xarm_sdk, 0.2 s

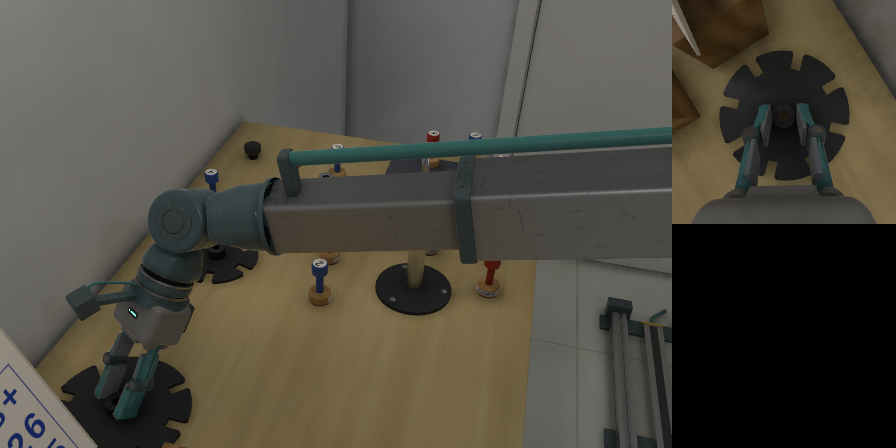R 907 146 23, 28 47 -84, 86 -50 0, 30. Base. Camera 526 607 664, 21 -79 -58, -96 -27 1
arm.set_servo_cartesian([907.4, 146.5, 23.1, 179.8, -33.0, 59.9])
arm.set_gripper_position(268)
base.move(0.0, 0.0, 0.0)

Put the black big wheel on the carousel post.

arm.set_servo_cartesian([907.5, 146.5, 21.5, 179.8, -33.0, 59.9])
arm.set_gripper_position(154)
